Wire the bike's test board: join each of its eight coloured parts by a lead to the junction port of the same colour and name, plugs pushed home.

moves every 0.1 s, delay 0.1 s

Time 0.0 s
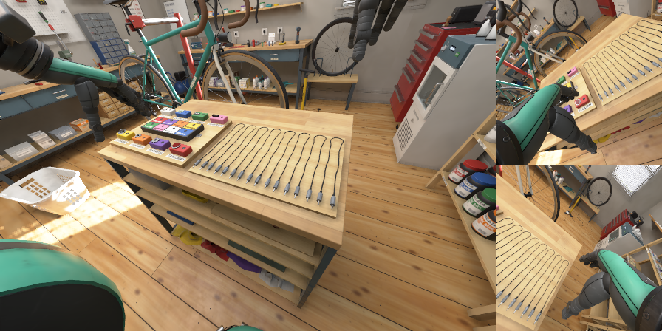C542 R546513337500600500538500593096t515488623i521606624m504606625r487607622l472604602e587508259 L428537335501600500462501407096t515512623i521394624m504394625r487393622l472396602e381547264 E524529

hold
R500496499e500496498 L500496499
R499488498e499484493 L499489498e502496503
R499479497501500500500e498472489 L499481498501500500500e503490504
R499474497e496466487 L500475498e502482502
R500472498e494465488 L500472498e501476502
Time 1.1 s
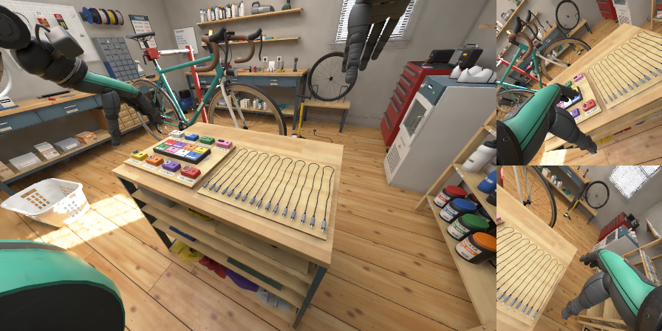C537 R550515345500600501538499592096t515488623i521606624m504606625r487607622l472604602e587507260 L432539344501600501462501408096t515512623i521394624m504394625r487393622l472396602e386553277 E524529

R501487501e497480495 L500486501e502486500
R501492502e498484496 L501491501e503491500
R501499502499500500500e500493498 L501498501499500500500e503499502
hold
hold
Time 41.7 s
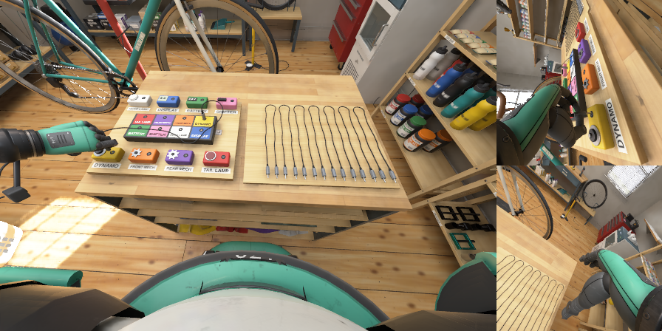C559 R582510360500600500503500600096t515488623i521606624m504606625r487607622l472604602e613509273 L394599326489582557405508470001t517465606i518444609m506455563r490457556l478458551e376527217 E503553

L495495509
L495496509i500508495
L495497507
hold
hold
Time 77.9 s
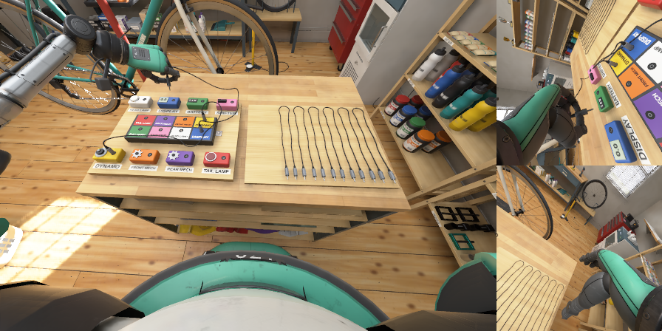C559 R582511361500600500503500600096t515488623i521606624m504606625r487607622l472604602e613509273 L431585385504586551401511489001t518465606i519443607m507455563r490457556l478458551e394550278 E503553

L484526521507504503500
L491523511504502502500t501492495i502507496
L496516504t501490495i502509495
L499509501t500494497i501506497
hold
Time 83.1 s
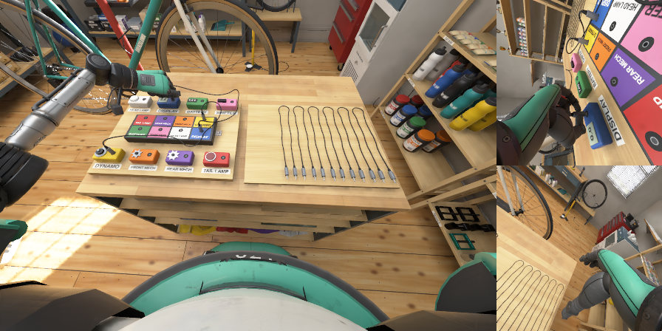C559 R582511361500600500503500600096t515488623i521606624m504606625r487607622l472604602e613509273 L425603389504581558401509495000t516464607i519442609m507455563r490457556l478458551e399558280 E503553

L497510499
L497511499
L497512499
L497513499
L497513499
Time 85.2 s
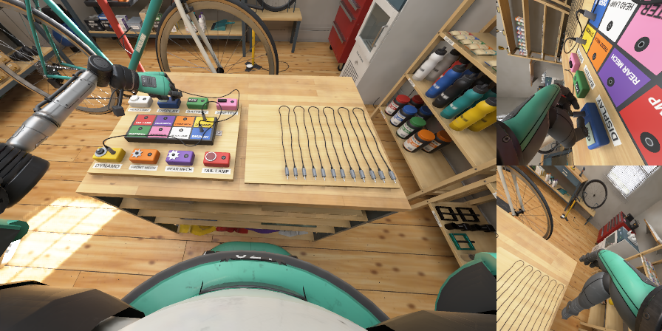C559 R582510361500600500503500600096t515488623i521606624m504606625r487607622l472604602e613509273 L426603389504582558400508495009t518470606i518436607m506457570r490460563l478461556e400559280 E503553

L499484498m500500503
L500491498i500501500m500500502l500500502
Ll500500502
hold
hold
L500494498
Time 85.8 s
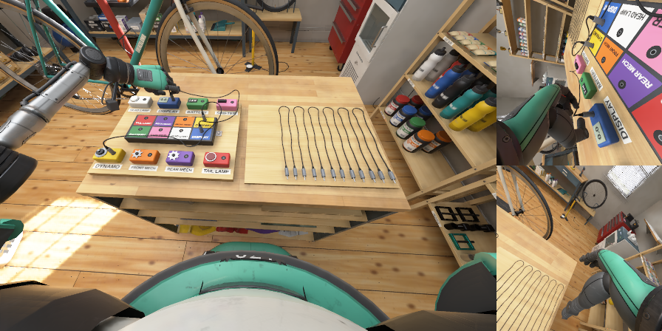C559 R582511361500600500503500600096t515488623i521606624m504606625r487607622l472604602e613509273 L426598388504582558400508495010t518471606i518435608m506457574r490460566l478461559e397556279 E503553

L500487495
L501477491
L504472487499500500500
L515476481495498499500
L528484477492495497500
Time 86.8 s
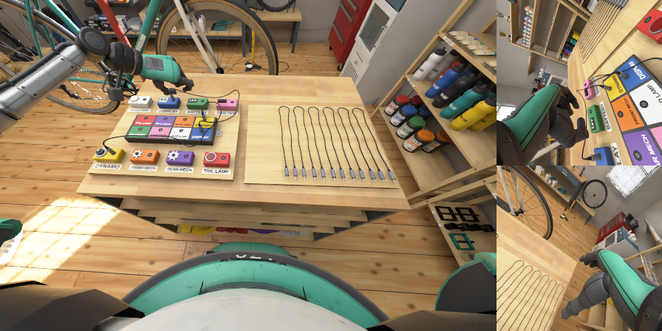C559 R582511361500600500503500600096t515488623i521606624m504606625r487607622l472604602e613509273 L447585370503591541402512481010t518471606i518435608m506457574r490460566l478461560e389550272 E503553

L546498471487493496500
L547498471487492496500
L547498471487492496500
L546498471487493495500
L546498472487493495500e512502513
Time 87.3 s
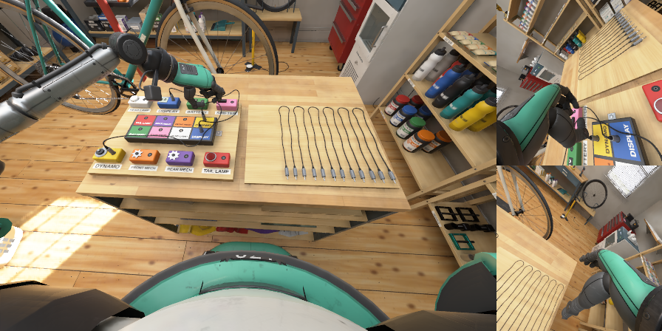C559 R582511361500600500503500600096t515488623i521606624m504606625r487607622l472604602e613509273 L473584354506598519407512465010t518471606i518435608m506457574r490460566l478461560e393550276 E503553

L546498472488493496500
L545499471488493496500
L544505471487492496500
L543512473487492496500
L541520475487493496500
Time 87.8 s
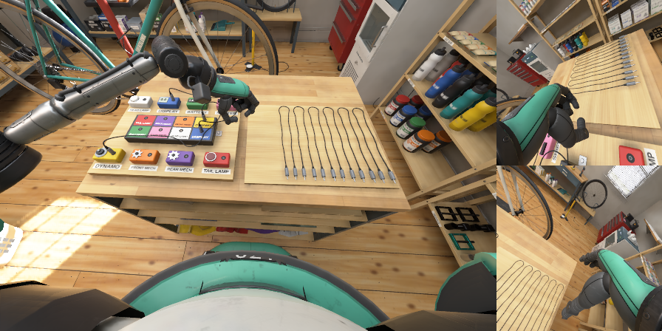C559 R582511361500600500503500600096t515488623i521606624m504606625r487607622l472604602e613509273 L498585338513599497414510450010t518471606i518435608m506457574r490460566l478461560e401553284 E503553

L539527475487493496500
L538530476488493496500e521518506
L536529477489493496500
L528528482491494497500
L519526487494496498500
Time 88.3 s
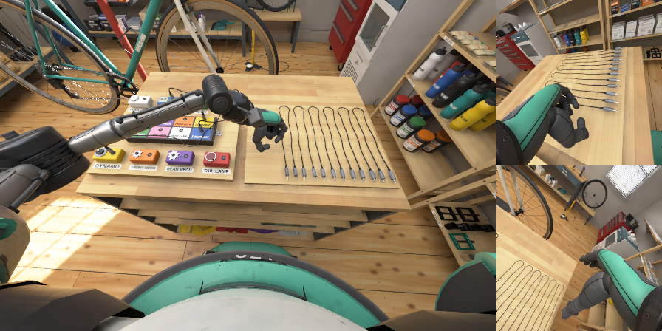C559 R582511361500600500503500600096t515488623i521606624m504606625r487607622l472604602e613509273 L520599325522595476422502438010t518471606i518435608m506457574r490460566l478461560e413563288 E503553

L509520493497498499500
L502513498
hold
hold
hold
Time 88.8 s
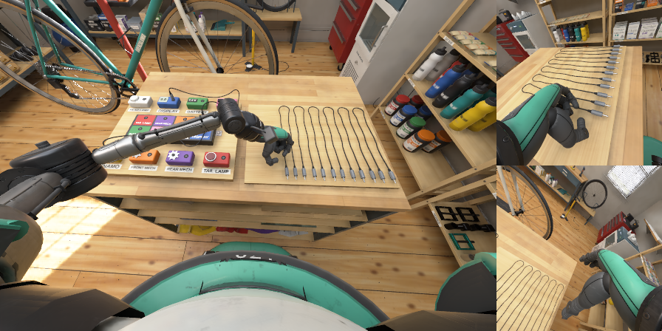C559 R582511361500600500503500600096t515488623i521606624m504606625r487607622l472604602e613509273 L525608321524593472424500435010t518471606i518435608m506457574r490460566l478461560e417568287 E503553

L500500500
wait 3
L503502496
L507504492500498500500
L510507488500497500500
L512509486500497500500
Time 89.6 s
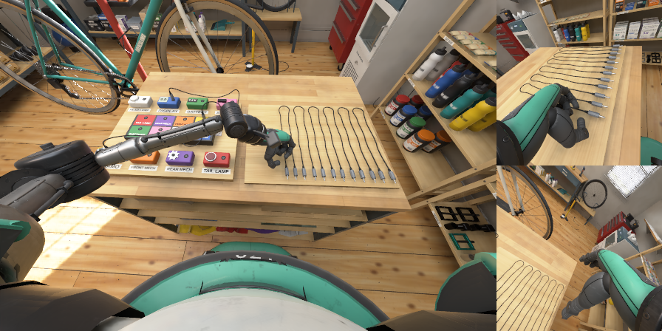C559 R582511361500600500503500600096t515488623i521606624m504606625r487607622l472604602e613509273 L527609319525593472425500433010t518471606i518435608m506457574r490460566l478461560e417569287 E503553

L511510487500498500500
L508510491500498500500
L504510495
L502509497
L501507499
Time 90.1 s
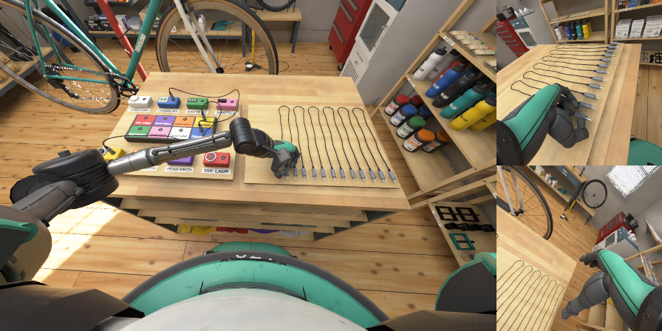C559 R582511361500600500503500600096t515488623i521606624m504606625r487607622l472604602e613509273 L532615315526593473428500431010t518471606i518435608m506457574r490460566l478461560e420573285 E503553

L500506500
L500505499
L500503499
hold
hold
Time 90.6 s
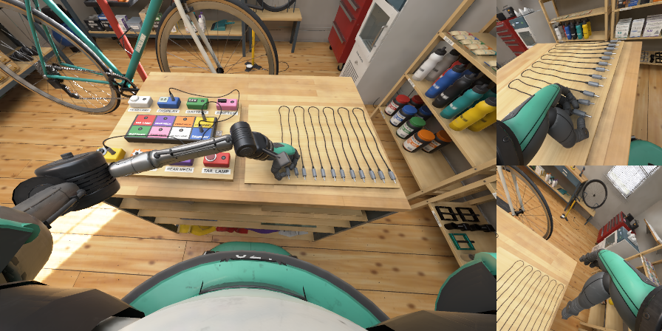C559 R582511361500600500503500600096t515488623i521606624m504606625r487607622l472604602e613509273 L532617315526593473428500431010t518471606i518435608m506457574r490460566l478461560e421574285 E503553

Li500501500
L500502500t500496500i501505500
hold
Lt499496500i500505500
Li500505500
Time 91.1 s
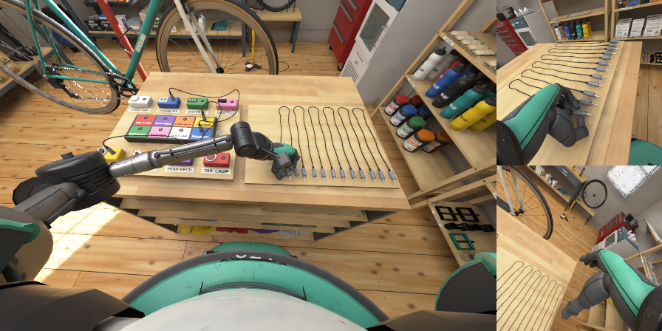C559 R582511361500600500503500600096t515488623i521606624m504606625r487607622l472604602e613509273 L532617315526593473428500431005t518468606i518439608m506457574r490460566l478461560e421574285 E503553

Lt499498500
Li500500501
Lt500500499i500502499
Lt500497498i501504498m500500497r500500498l501500498
Lt500496498i501506498r500500497
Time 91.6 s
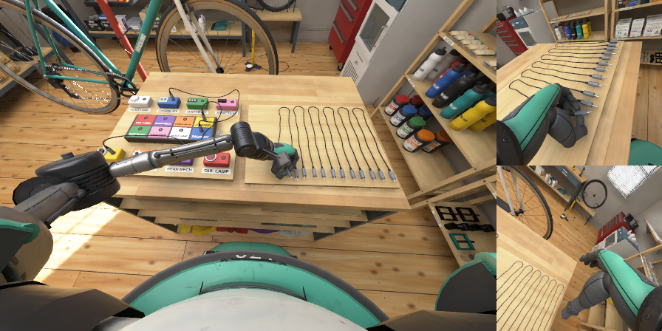C559 R582511361500600500503500600096t515488623i521606624m504606625r487607622l472604602e613509273 L532617315526593473428500431003t518467606i518441607m506457574r490460566l478461559e421574285 E503553

Lm500500497l501500497
Lt500496499m500500497r500500497
Lt500495498i501505498m500500497r500500497l500500498
Lm500500497r500500497l500500498
hold
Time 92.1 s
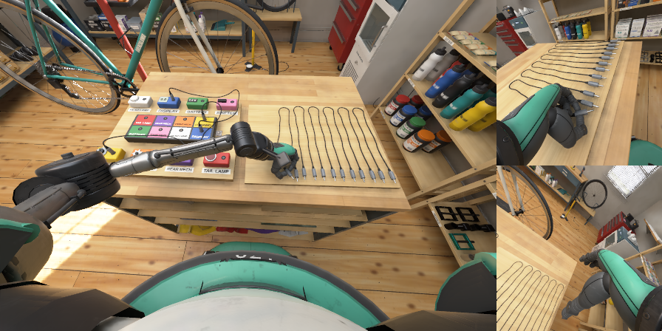C559 R582511361500600500503500600096t515488623i521606624m504606625r487607622l472604602e613509273 L532617315526593473428500431001t518466606i519443607m506457569r490460561l479461556e421574285 E503553

Lm500500497r500500497l500499498
hold
Lm500500497r500499497l500499498
hold
Lm500499498l500499498
Lt500491496i501508496r499498499l500499499
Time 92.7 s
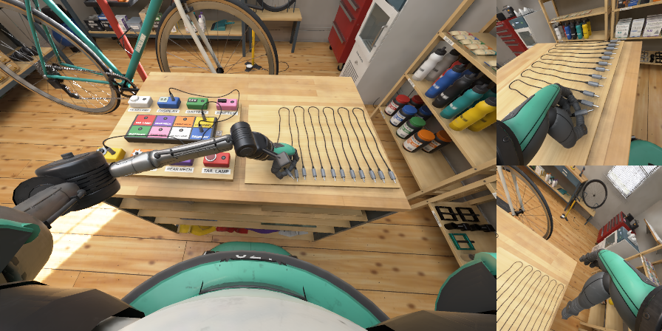C559 R582511361500600500503500600096t515488623i521606624m504606625r487607622l472604602e613509273 L532617315526593473428500431000t518465606i519443607m506457564r490459557l478459552e421574285 E503553

L500499499t501487493i502513493
L500493500
L500485500t501488494i502511494m500499499e498493505
L499478501t500492497i500507497r500499499l500500499e497489507
L497473504501501500500t500494498i500505498
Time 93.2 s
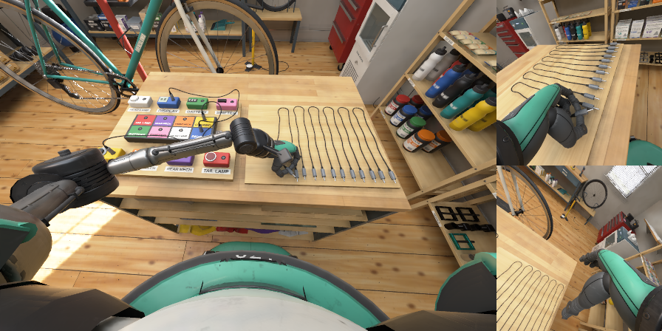C559 R582511361500600500503500600096t515488623i521606624m504606625r487607622l472604602e613509273 L532613314526593473428500431000t518465606i520444607m506455563r490458556l478458551e420573286 E503553

L493472512504503501500t500494497
L486476522508506502500
L481480531511508503500i501506497
L477483537513509504500
L476484540514510504500
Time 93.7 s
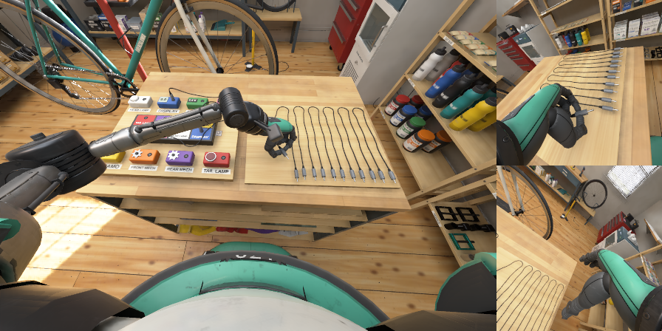C559 R582511361500600500503500600096t515488623i521606624m504606625r487607622l472604602e613509273 L525600326520597483421506439001t518466606i519444608m506455562r490457556l478458551e417565289 E503553

L476485540515510504500
L476485540515510504500t501493496
L476485540515510504500t500491496i501508496
L475485540515510504500t501490495i502509495
L475485539515510504500t501489494i502510494
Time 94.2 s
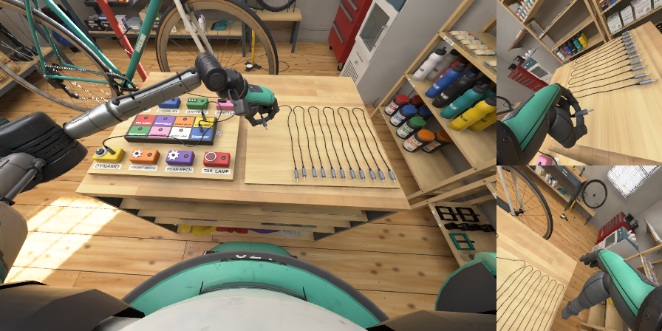C559 R582511361500600500503500600096t515488623i521606624m504606625r487607622l472604602e613509273 L511592348511599508411513457001t518465606i519444608m506455562r490457556l478458551e413557291 E503553

L475484539515510504500t501487493i502511493
L475485539514510505500t501486492i501512492
L475486539514510505500
L475486540515511504500
L475490539515511504500e502493504
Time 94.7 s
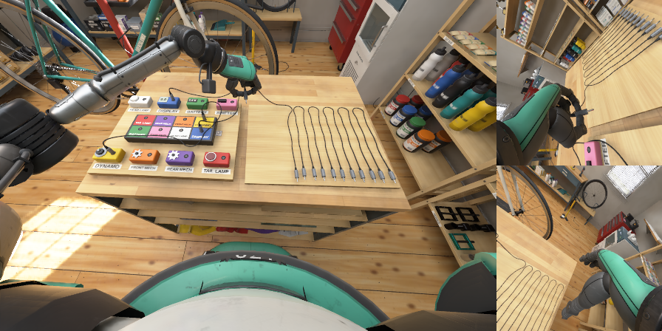C559 R582511361500600500503500600096t515488623i521606624m504606625r487607622l472604602e613509273 L497584370507595532403514479000t518465606i520444607m506455562r490457556l478458551e412552293 E503553

L477497536515510504500
L479510532515509504500
L482523528514509504500
L486530520511507503500
L492528511507505502500t502488493i501511493
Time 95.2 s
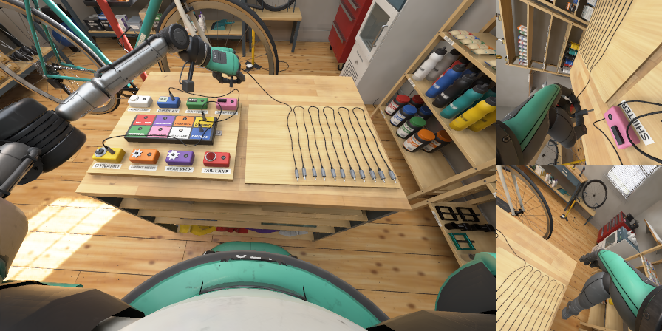C559 R582510361500600500503500600096t515488623i521606624m504606625r487607622l472604602e613509273 L485588388508584554400510500000t517465606i521444607m506455562r490457556l478458551e414553294 E503553

L496521504t501489494i500510494
L499512501t501493497i501506497
L500505500t500494497
hold
hold
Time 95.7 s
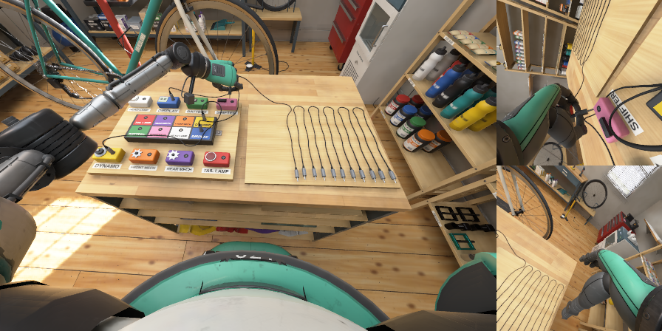C559 R582510361500600500503500600096t515488623i521606624m504606625r487607622l472604602e613509273 L483596391509582557400508503001t518465606i519444607m506455562r490457556l478458551e416557293 E503553

hold
hold
hold
L502504500505500500500
L504508500509500499500t501494497i500505497
L504509501508500499500t501495497
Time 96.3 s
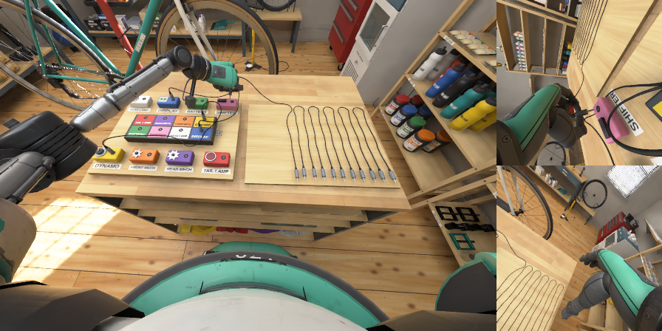C559 R582510361500600500503500600096t515488623i521606624m504606625r487607622l472604602e613509273 L484598391509579561400508504001t518465606i519444607m506455562r490457556l478458551e416558292 E503553

L503507503505500500500
L504507504503500500500t500495498i501505498
L504506504
L502503501
L499501497499500500500
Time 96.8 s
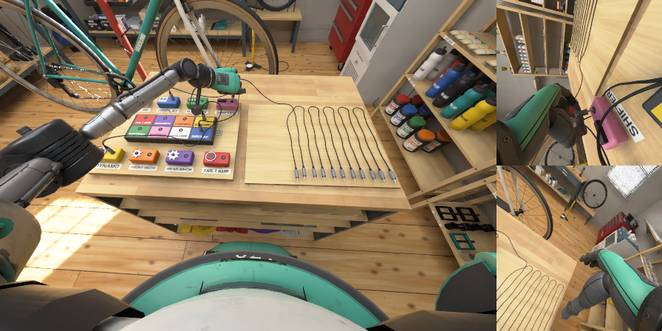C559 R582510361500600500503500600096t515488623i521606624m504606625r487607622l472604602e613509273 L486601393509574566400508504001t517466606i519444608m506455562r490457556l478458551e417561291 E503553

L498500494498500500500
L497498494496500500500
L498498493495500501500i501505497
L498499493495500501500t502493497i501506497
L498499494496500500500t502495497i501505497
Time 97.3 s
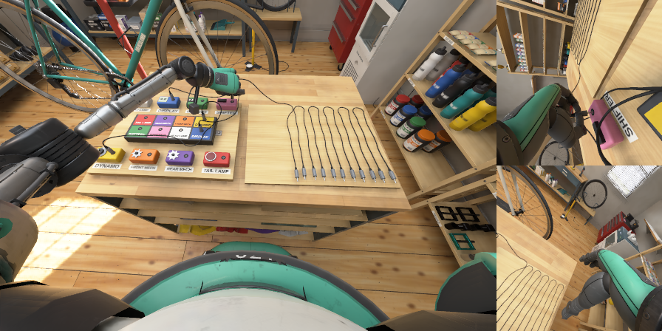C559 R582510361500600500503500600096t515488623i521606624m504606625r487607622l472604602e613509273 L485601390508578562400508504002t517466606i519444608m506455562r490457556l478458551e416561291 E503553

L498500495496500500500t501494498i501505498
L499501496497500500500
L499502497498500500500
hold
L500502499t501493497i501507496
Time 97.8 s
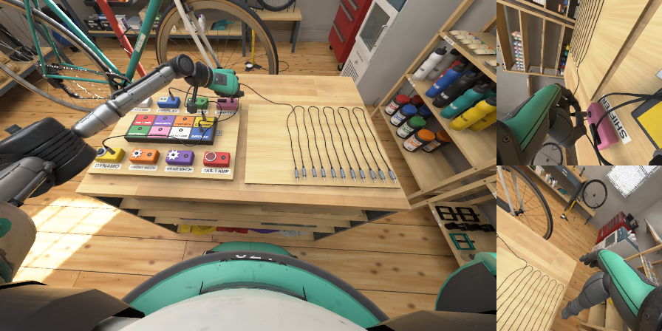C559 R582510361500600500503500600096t515488623i521606624m504606625r487607622l472604602e613509273 L484601387509581557400508503001t517465607i519443609m506455562r490457556l478458551e415560291 E503553

Lt501492496i501508495
L500501500t502491496i502509495
Lt502490495i502510494
Lt502489494i502511493
Lt502488494i502512493
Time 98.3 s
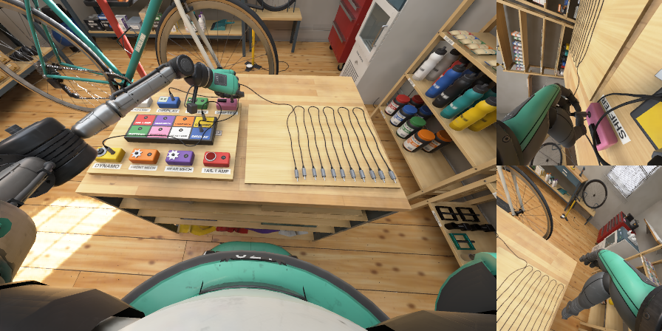C559 R582510361500600500503500600096t515488623i521606624m504606625r487607622l472604602e613509273 L484601387509582557400508503001t516465607i519443609m506455562r490457556l478458551e415560291 E503553

hold
hold
L499500500t503486492i503514491m500500501l501500501
Lt504478486i505521485r500500501
L498500500t505474482i506524481
Li506524480
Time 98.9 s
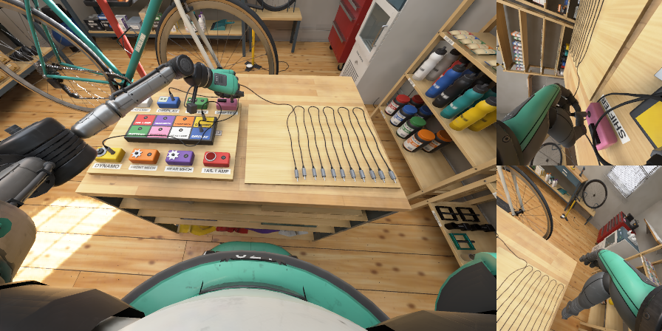C559 R582510361500600500503500600096t515488623i521606624m504606625r487607622l472604602e613509273 L484601387509582557400508503001t517465607i519443609m506455563r490457556l478458551e415560291 E503553

L498500500t504474481i506525480r500500499
L498501500
Ll500500499
L498501499
L497502499
